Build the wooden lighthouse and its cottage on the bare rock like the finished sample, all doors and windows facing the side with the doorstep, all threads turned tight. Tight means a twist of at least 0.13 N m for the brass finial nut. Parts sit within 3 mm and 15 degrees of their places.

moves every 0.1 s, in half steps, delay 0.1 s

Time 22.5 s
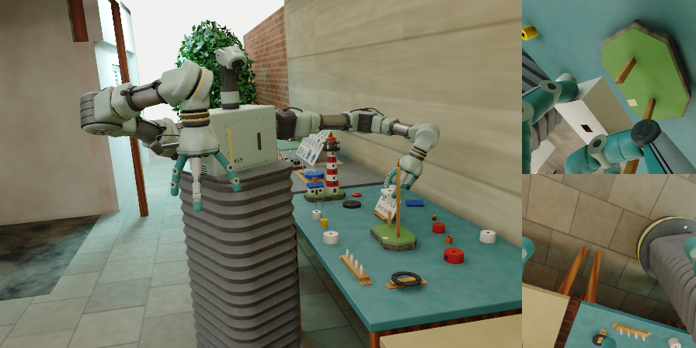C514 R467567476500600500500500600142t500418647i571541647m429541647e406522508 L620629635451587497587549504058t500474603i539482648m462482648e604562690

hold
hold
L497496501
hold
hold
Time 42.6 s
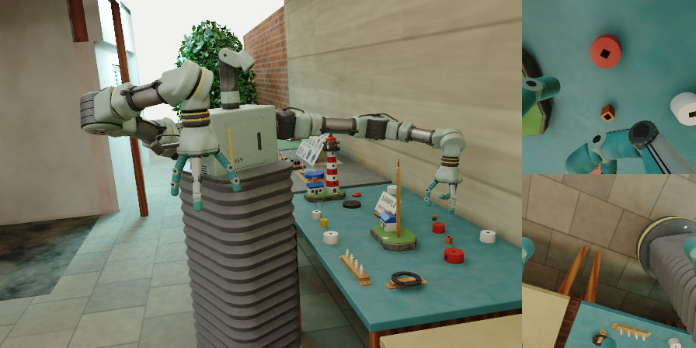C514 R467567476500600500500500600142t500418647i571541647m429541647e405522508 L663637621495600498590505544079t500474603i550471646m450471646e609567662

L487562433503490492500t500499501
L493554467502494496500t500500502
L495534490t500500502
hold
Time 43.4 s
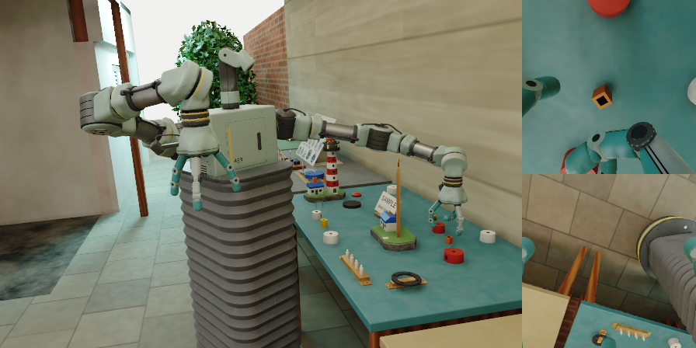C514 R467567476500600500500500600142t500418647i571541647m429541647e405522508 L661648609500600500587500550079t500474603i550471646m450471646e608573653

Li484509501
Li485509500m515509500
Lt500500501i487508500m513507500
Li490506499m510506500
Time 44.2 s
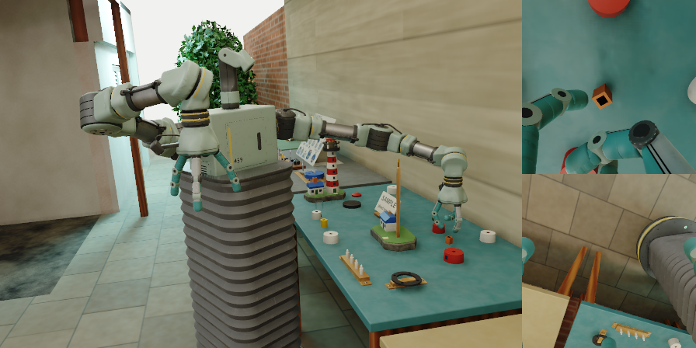C514 R467567476500600500500500600142t500418647i571541647m429541647e405522508 L662648609500600500587500550042t500473608i526485647m474485647e608573653

Lt500500502
Lt500500502
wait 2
L498522502500498500500
L498544504500496498500
L496556504
L498550504
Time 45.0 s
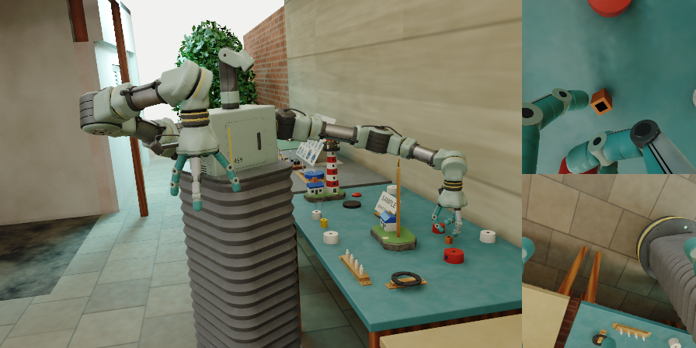C514 R467567476500600500500500600142t500418647i571541647m429541647e405522508 L662655610500600500586500551042t500473608i526485647m474485647e608576651

L498532502
hold
hold
hold
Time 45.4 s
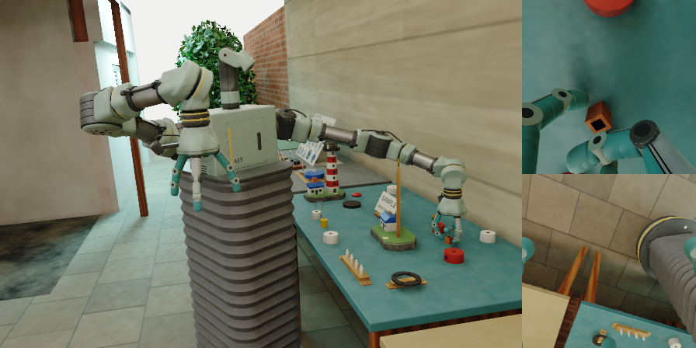C514 R467567476500600500500500600142t500418647i571541647m429541647e405522508 L662659610500600500586500551042t500473608i526485647m474485647e607579650

hold
hold
Li492505502m508505502
hold
Li491505501m508505501
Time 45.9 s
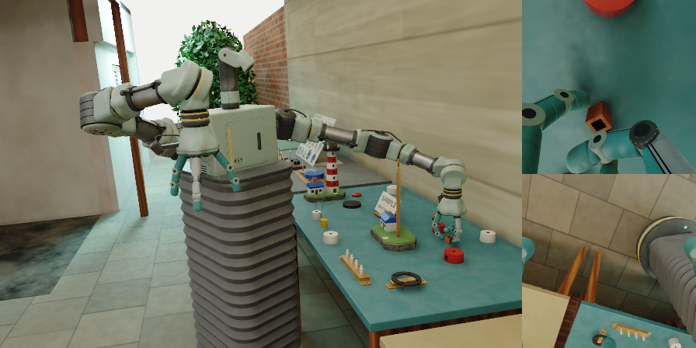C514 R467567476500600500500500600142t500418647i571541647m429541647e405522508 L662659610500600500586500551035t500473608i522488649m478488648e607579650

Li488506498m511506498
Li491505498m509505498
hold
Li491504497m511505497
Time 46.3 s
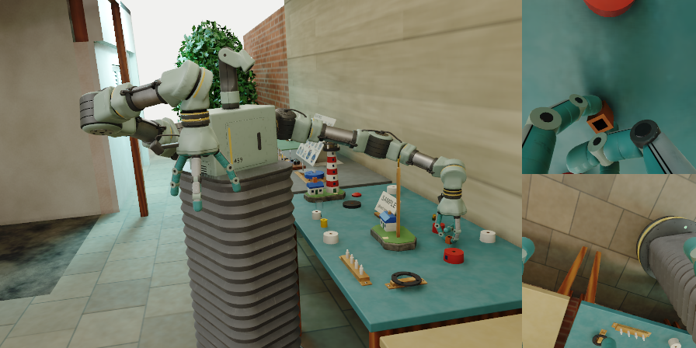C514 R467567476500600500500500600142t500418647i571541647m429541647e405522508 L662659610500600500586500551024t500473608i515493648m485493648e607579650

Li486505495m514505496
Li483505493m516504495
Li480504491m519503492
Li478502490m521500490
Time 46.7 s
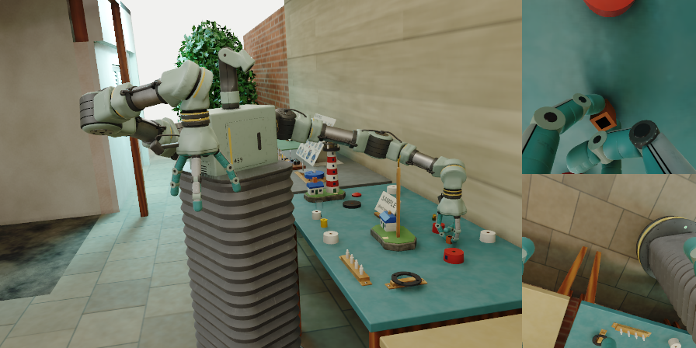C514 R467567476500600500500500600142t500418647i571541647m429541647e405522508 L662659610500600500586500551022t500473608i514495648m486495649e607578650

Li477499489m522498490
hold
L496492500
L496468500
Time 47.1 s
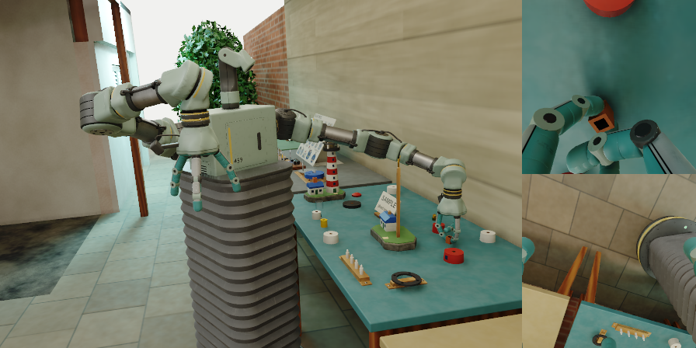C514 R467567476500600500500500600142t500418647i571541647m429541647e405522508 L662659610500600500586500551023t500473608i513493648m485492649e607578650

L494438503
L489406507500494500500
L477390514500486500500
L455406527500472500500
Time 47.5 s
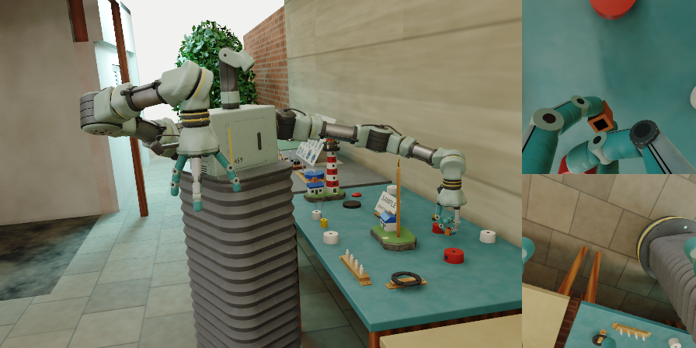C514 R467567476500600500500500600142t500418647i571541647m429541647e405522508 L660643611501600500583499555023t500473608i513493648m485492649e609571657

L435432537500460500500
L418456547500450502500
L413464549498444502500
L409468552500442502500
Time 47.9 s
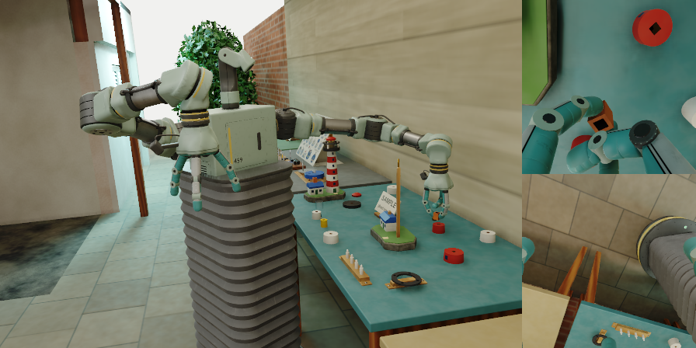C514 R467567476500600500500500600142t500418647i571541647m429541647e405522508 L648636617501600500567499575023t500473608i513493648m485492649e608566675

L409468550500442502500
L409468550500442502500
L409466550500440502500
L409466552500440502500
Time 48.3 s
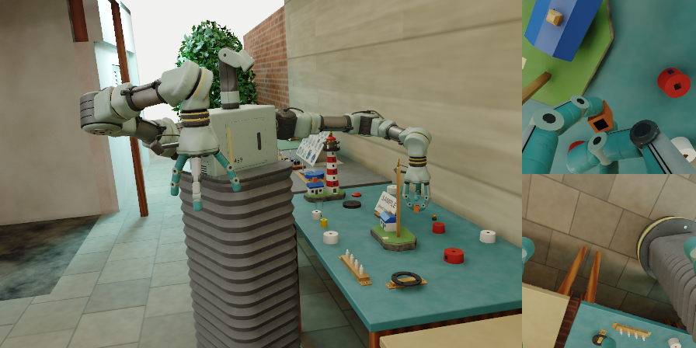C514 R467567476500600500500500600142t500418647i571541647m429541647e406522508 L630630627501600500532499595023t500473608i513493648m485492649e604562690

L411468549500442502500
L418472547500448500500
L430480539500454500500
L449504529500466502500
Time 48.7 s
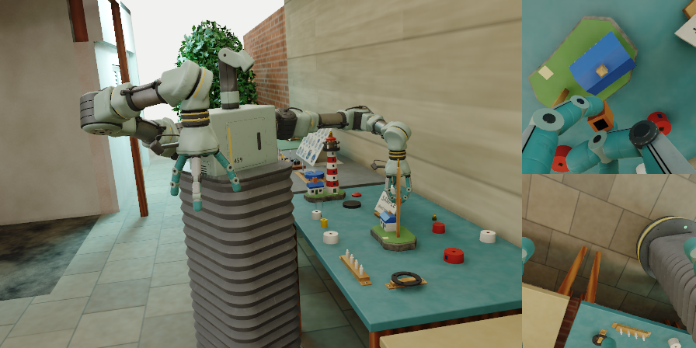C514 R467567476500600500500500600142t500418647i571541647m429541647e406522508 L617626634501600501502499600023t500473608i513493648m485491649e599559701

L466528518500478502500
L483532510
hold
hold
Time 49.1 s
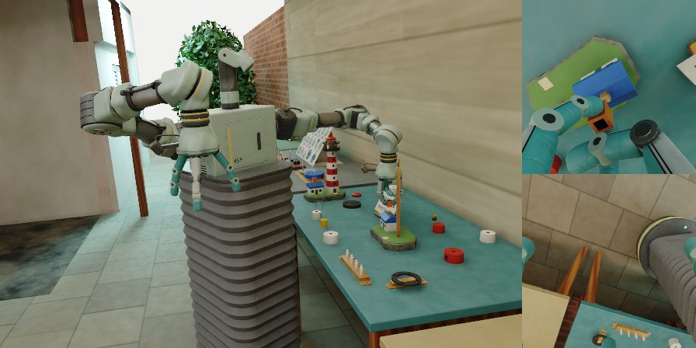C514 R467567476500600500500500600142t500418647i571541647m429541647e406522508 L614630636500600501495499600023t500473608i513493648m485491649e598559703

hold
hold
L496508504500496496500
L497520508501494494500
L495532509501494494500
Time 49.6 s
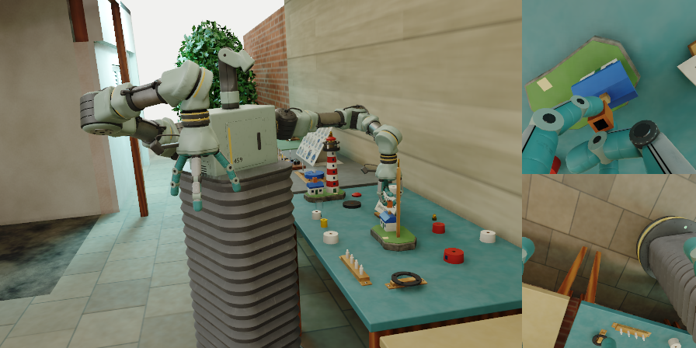C514 R467567476500600500500500600142t500418647i571541647m429541647e406522508 L614631636501600501494499600023t500473608i513493648m485491649e598559703

L496536504
L498526500
hold
hold
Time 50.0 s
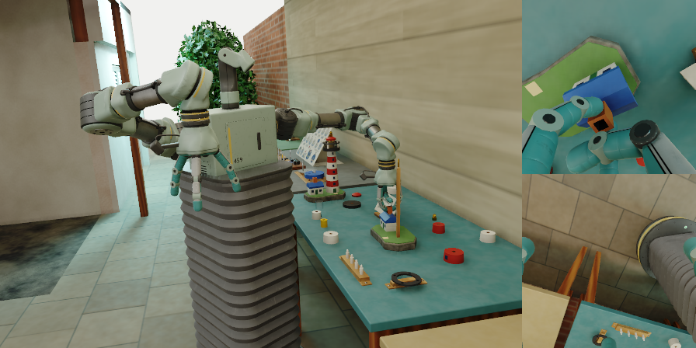C514 R467567476500600500500500600142t500418647i571541647m429541647e406522508 L614637637503600501492499600023t500473608i513492648m485491649e598560703

hold
Li510494500m500497499
Li511494501m488493501
Li510495500
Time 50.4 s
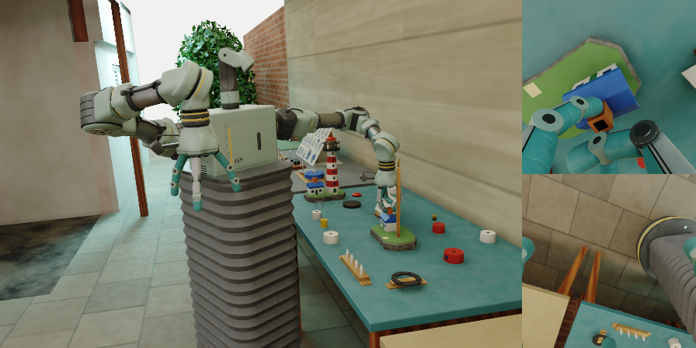C514 R467567476500600500500500600142t500418647i571541647m429541647e406522508 L614637637503600501492499600026t500473608i516490648m484490649e598560703

Li512493501m487494501
Li512494500m489494499
Li511494499m490495498
Li511494499m491495498
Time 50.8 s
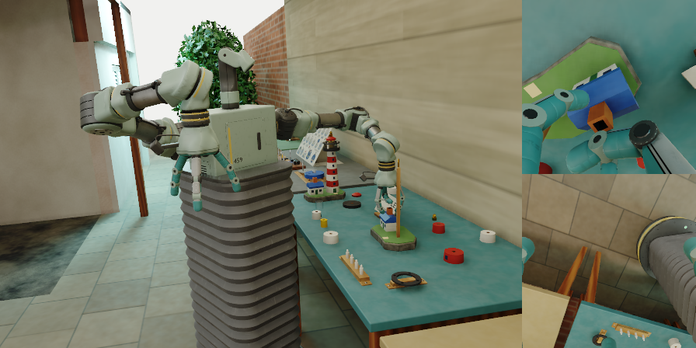C514 R467567476500600500500500600142t500418647i571541647m429541647e406522508 L613637637503600501492499600048t500473608i530483649m470482650e598560703

Li511493498m489494498
Li510494499m491494498
hold
hold
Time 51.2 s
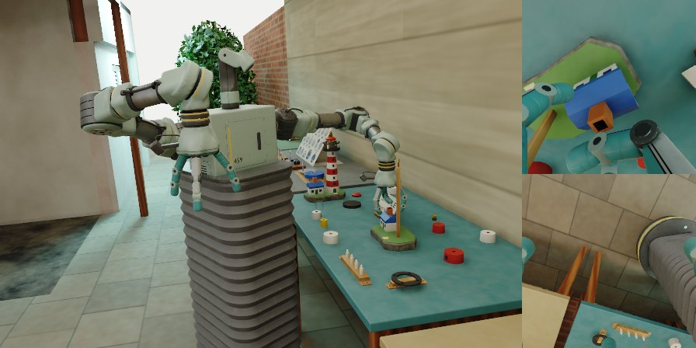C514 R467567476500600500500500600142t500418647i571541647m429541647e406522508 L614637637503600501492499600067t500473608i543475647m458475647e598560703

hold
L498462502m499500500
L500430504
L513410513496496500500
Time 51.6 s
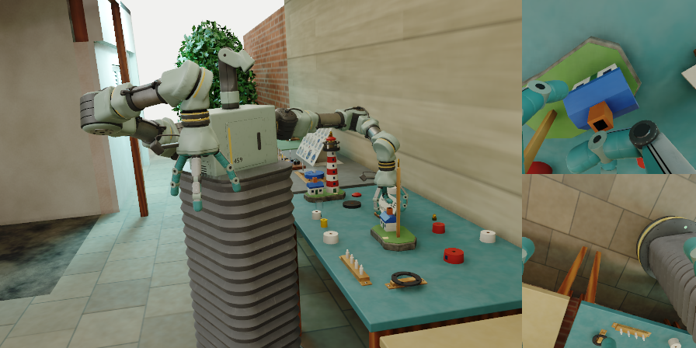C514 R467567476500600500500500600142t500418647i571541647m429541647e406522508 L614632637503600501492499600069t500473608i544475647m456475647e597559704

L529418525492494501500
L557442542486490499500
L578464556480486498500
L596482569476482496500
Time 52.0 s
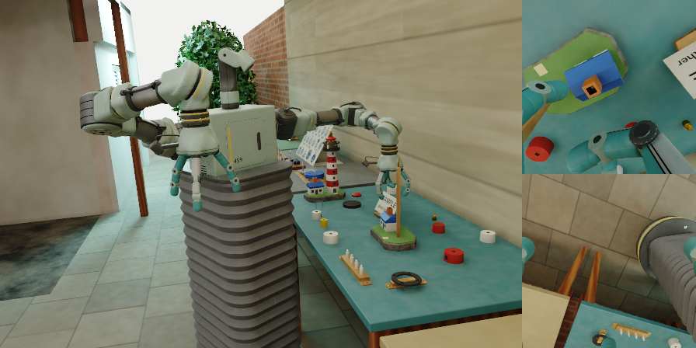C514 R467567476500600500500500600142t500418647i571541647m429541647e406522508 L622621643503600494487506599069t500473608i544475647m456475647e593553711

L602488574474482497500
L605492578473482495500e473488535
L605492578473480495500e480498524
L606494578475480493500
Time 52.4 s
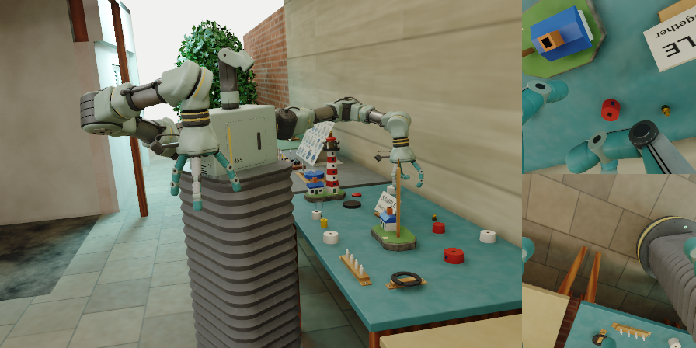C514 R467567476500600500500500600142t500418647i571541647m429541647e406522508 L640620655507598479476522595069t500473608i544475647m456475647e587550717

L604496576475480493500
L604496576475480491500
L602496576475480491500
L598496570477482490500
